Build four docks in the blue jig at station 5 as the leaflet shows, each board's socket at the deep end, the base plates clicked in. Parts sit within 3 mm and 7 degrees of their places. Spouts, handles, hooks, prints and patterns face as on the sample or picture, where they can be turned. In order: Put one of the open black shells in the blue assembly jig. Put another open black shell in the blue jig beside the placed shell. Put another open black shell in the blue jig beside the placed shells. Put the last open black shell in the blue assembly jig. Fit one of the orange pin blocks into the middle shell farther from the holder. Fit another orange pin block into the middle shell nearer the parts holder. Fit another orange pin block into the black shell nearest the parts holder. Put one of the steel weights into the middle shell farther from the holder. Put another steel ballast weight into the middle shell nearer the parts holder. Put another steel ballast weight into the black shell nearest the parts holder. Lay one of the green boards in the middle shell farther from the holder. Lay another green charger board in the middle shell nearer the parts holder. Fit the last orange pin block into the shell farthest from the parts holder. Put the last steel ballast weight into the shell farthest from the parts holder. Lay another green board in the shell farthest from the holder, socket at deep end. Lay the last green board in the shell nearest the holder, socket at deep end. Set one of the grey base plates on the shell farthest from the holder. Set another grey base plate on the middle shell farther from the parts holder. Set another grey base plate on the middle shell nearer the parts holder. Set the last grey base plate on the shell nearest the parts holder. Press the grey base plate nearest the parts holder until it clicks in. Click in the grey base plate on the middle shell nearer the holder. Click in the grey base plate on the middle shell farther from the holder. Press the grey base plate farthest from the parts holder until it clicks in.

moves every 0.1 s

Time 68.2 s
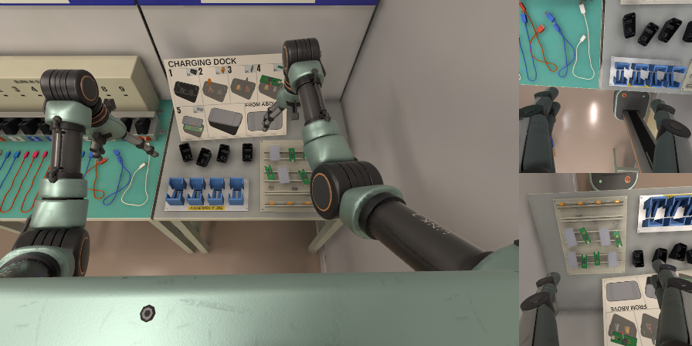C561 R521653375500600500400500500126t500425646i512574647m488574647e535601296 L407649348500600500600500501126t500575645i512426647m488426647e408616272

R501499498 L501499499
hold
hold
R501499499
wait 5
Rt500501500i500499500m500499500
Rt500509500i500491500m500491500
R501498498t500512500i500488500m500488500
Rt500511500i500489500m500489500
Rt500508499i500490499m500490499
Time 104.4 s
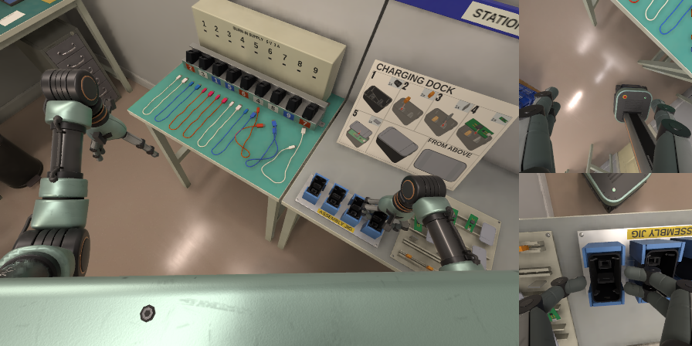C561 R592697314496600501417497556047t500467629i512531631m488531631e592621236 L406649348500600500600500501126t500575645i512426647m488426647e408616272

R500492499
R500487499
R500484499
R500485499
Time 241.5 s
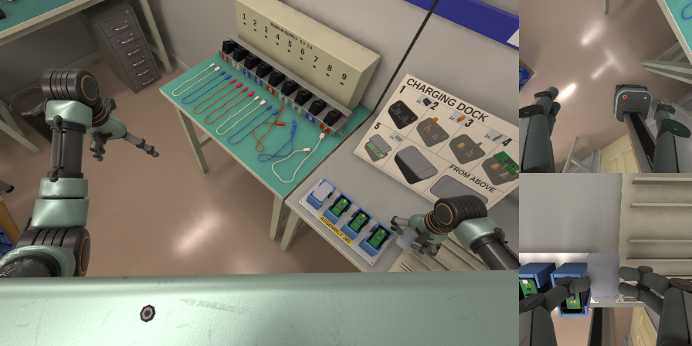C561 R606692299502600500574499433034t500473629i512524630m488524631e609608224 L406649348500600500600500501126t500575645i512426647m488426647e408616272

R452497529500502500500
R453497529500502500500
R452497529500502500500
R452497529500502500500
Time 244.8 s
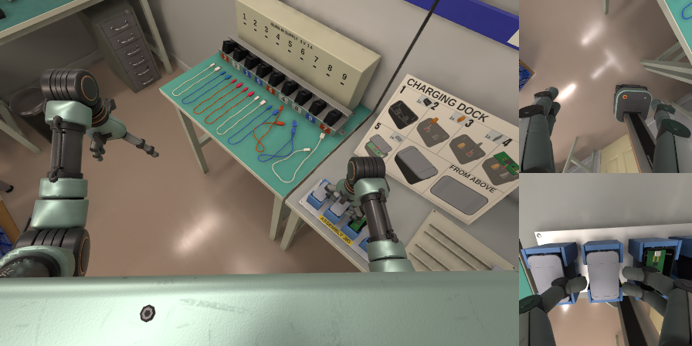C561 R564696325502600499570497429043t500468629i512529631m488529631e563628247 L407649348500600500600500501126t500575645i512426647m488426647e408616272

R505491496i500501500m500501500
R513487490
R526489481500499500500
R538493472
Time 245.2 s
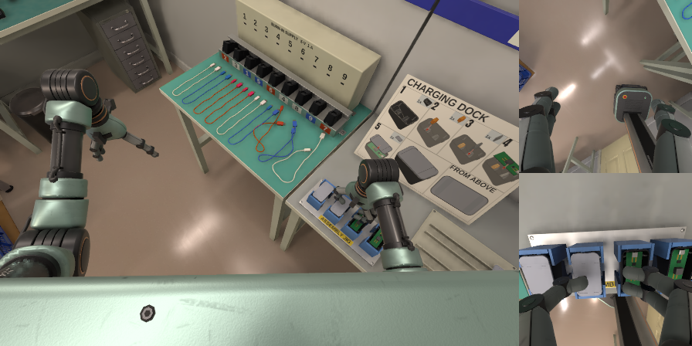C561 R570692321503600499570497429043t500469630i512529631m488529631e569628242 L407649348500600500600500501126t500575645i512426647m488426647e408616272

R545497467500498501500
R547499465500498501500
R549500464500497500500
R548500464500497500500
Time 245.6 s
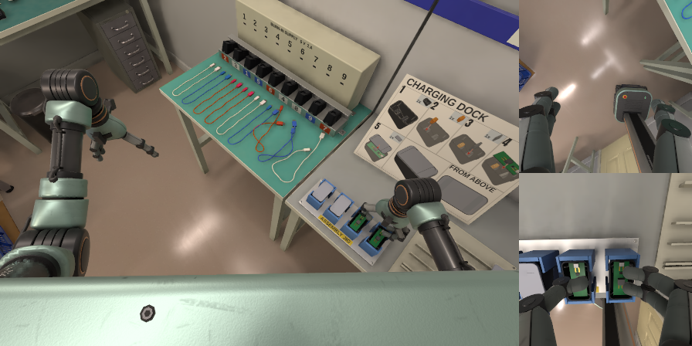C561 R590692306502600499573498432043t500469630i512529631m488529631e590621230 L406649348500600500600500501126t500575645i512426647m488426647e408616272

R548500464500497500500
R547500465500497500500
R548500465500497500500
R548500464500497500500
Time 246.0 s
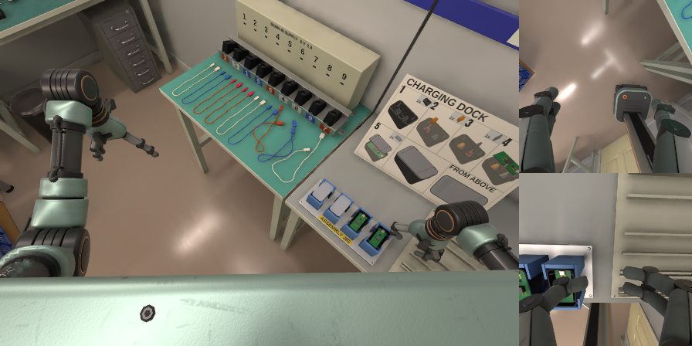C561 R610692292502600499576498435043t500469630i512529631m488529631e612603221 L406649348500600500600500501126t500575645i512426647m488426647e408616272

R548500464500497501500
R547500465500497501500
R547500465500498500500
R548499464500498500500
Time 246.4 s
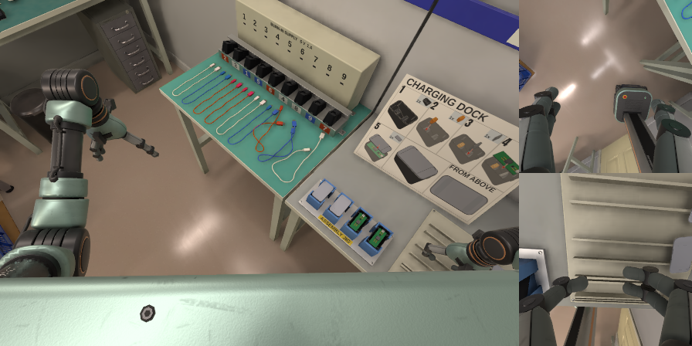C561 R629692277501600499578498438043t500469630i512529631m488529631e628580221 L406649348500600500600500501126t500575645i512426647m488426647e408616272

R546499465500497500500
R548500465500497500500
R546504466500498500500
R544508468
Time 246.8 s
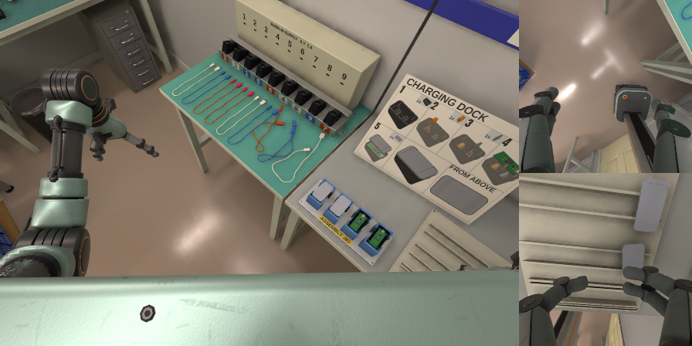C561 R649694263501600499580498441043t500469630i512529631m488529631e633567225 L406649348500600500600500501126t500575645i512426647m488426647e408616272

R535515473501499499500
R525519479
R511518488500499500500
R503512496
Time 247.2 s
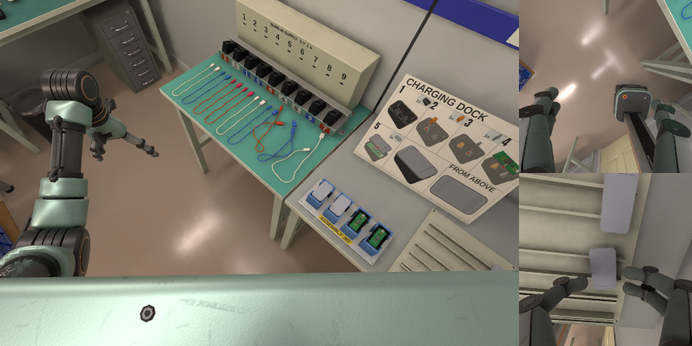C561 R657701256501600499581499441043t500469630i512529631m488529631e628578219 L406649348500600500600500501126t500575645i512426647m488426647e407616273

R499506500
hold
hold
hold
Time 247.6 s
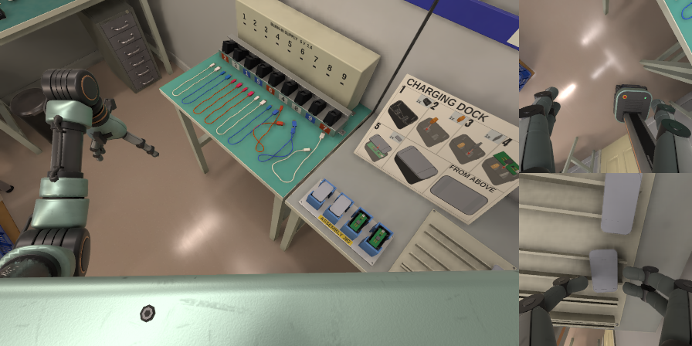C561 R657702256501600499581498441043t500469630i512529631m488529631e626581218 L406649348500600500600500501126t500575645i512426647m488426647e408616272

hold
hold
R499501500
R499505500
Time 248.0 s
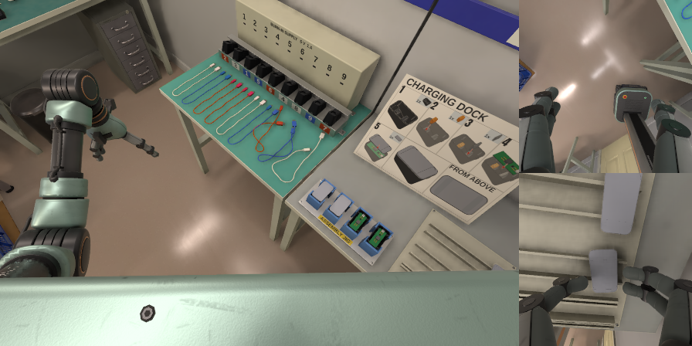C561 R657703256501600499581498441043t500469630i512529631m488529631e626581218 L406649348500600500600500501126t500575645i512426647m488426647e408616273

R498509500
R498509500
R499508499
hold
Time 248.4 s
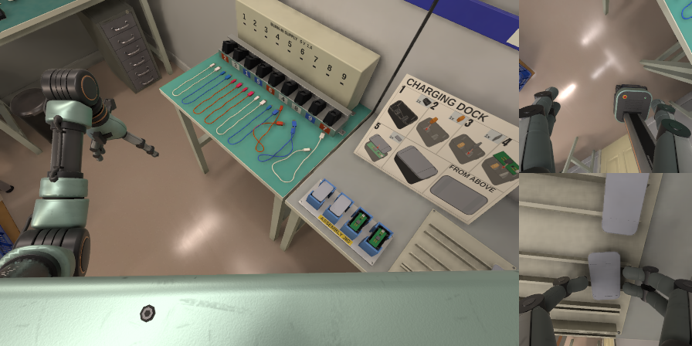C561 R657707257501600499581499441043t500469630i512529631m488529631e623587218 L406649348500600500600500501126t500575645i512426647m488426647e408616273

hold
hold
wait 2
Rt500507500i500494500m500494500
hold
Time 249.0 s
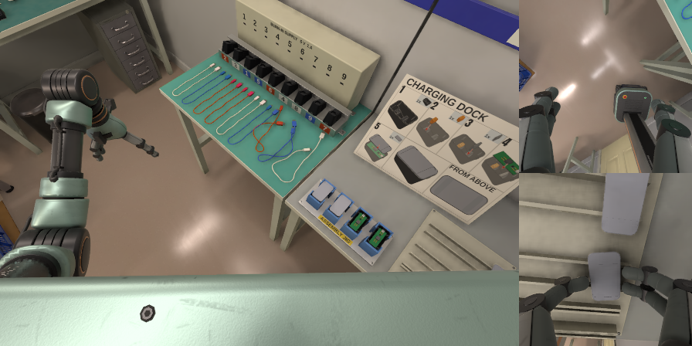C561 R657707257501600499581498441037t500472630i512527631m488527631e623587218 L406649348500600500600500501126t500575645i512426647m488426647e408616273

Rt500502499i500499500m500498500
Ri500499500m500499500
Rt500499499i500498499m500498499
hold
Ri500499500m500499500
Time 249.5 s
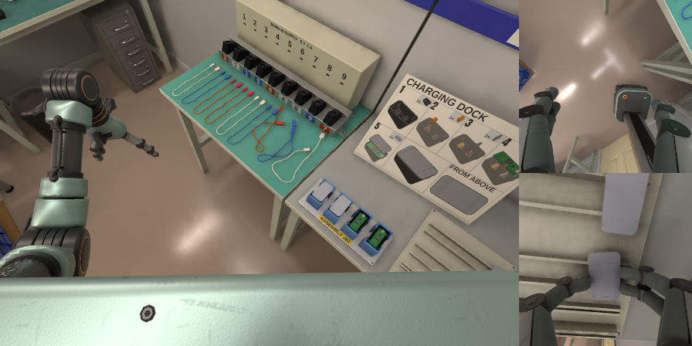C561 R657707257501600499581498441034t500473629i512524630m488524630e623587218 L406649348500600500600500501126t500575645i512426647m488426647e408616273

Ri500496500m500496500
hold
Rt500501500i500500501m500500501
Rt500503499i500500499m500499499
hold
R499497499t500504499i500498499m500498499
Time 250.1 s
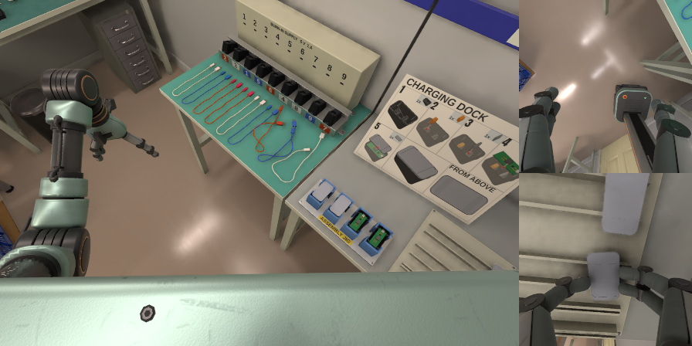C561 R657706257501600499581498441034t500473629i512524630m488524631e623587218 L406649348500600500600500501126t500575645i512426647m488426647e408616273

R499488500
R495479503
R485472509
R473471517500501500500
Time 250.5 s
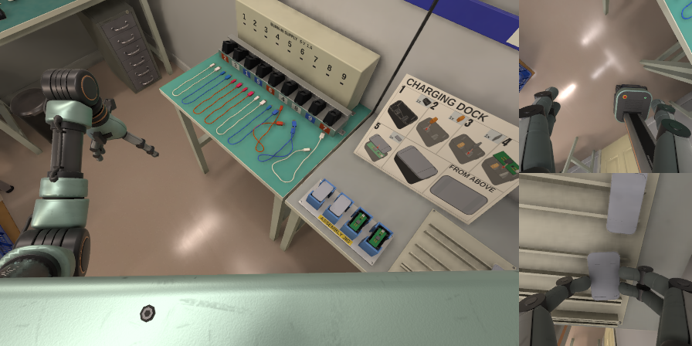C561 R655700258502600499581498441034t500473629i512524631m488524631e628577219 L406649348500600500600500501126t500575645i512426647m488426647e408616273

R461478525500502500500
R454487529500503500500
R453493530500503501500
R452495531500503501500
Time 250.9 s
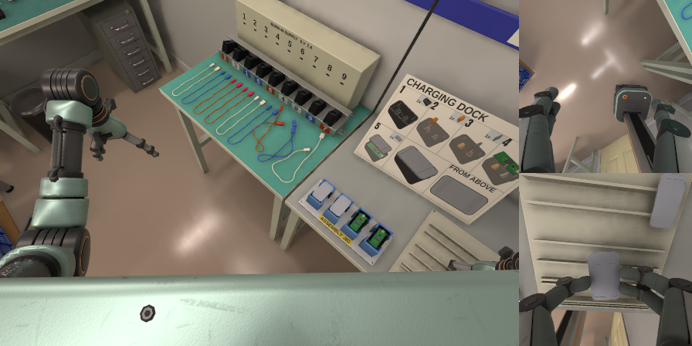C561 R638693269502600499579498439034t500473629i512524631m488524631e632570223 L406649348500600500600500501126t500575645i512426647m488426647e408615272

R452497532500504500500
R453497531500504500500
R452497532501503500500
R452497532501503500500
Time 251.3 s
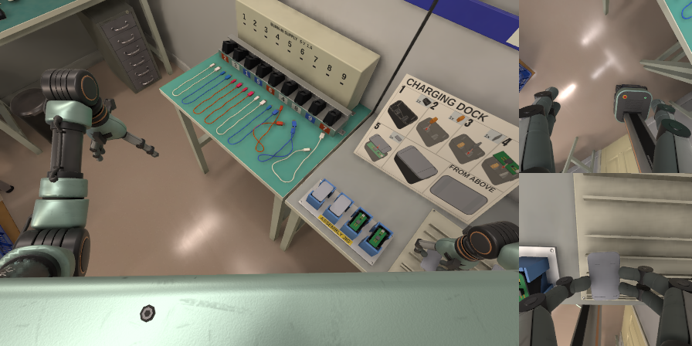C561 R621692282501600499576498436034t500473629i512524631m488524631e623588219 L406649348500600500600500501126t500575645i512426647m488426647e408616273

R452497532500503500500
R453497531500503500500
R452498531500503500500
R452498531500503500500
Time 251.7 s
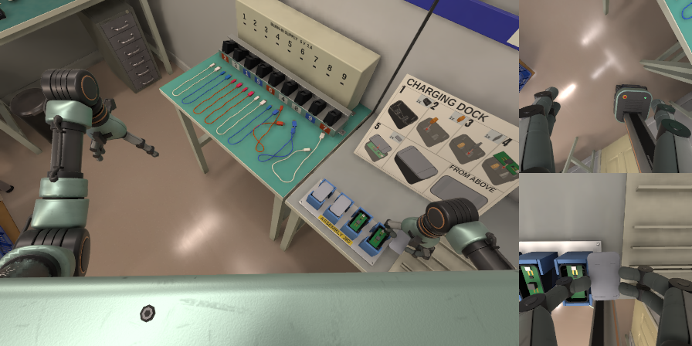C561 R602692295502600499574498432034t500473629i512524631m488524631e606609222 L406649348500600500600500501126t500575645i512426647m488426647e408616272

R452498532500503500500
R455498530500503500500
R460500526
R468502520
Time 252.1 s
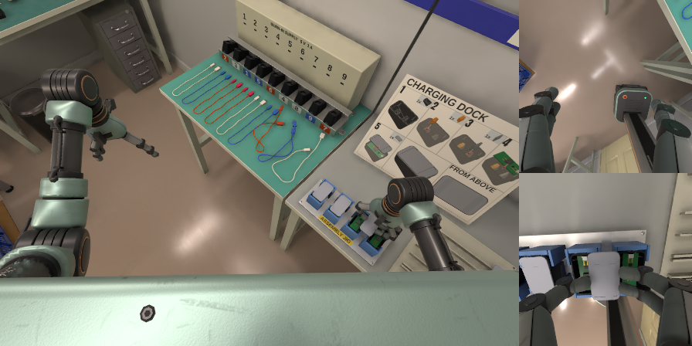C561 R582691310501600499570498429034t500473629i512524631m488524631e584624231 L407649348500600500600500501126t500575645i512426647m488426647e408616272

R481506511
R493507504
R499505500
hold
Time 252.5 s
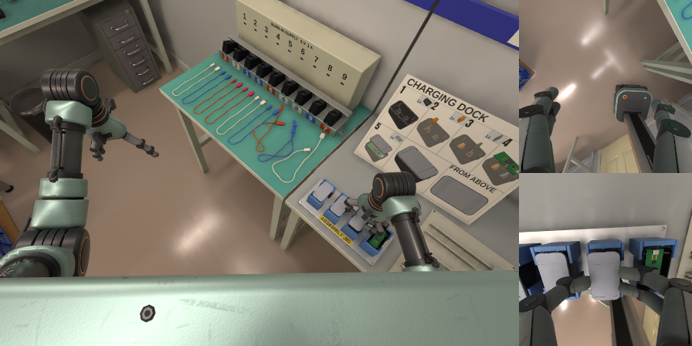C561 R577694313501600499570498429034t500473629i512524631m488524631e577626235 L407649348500600500600500501126t500575645i512426647m488426647e408616272

hold
hold
hold
R502501498
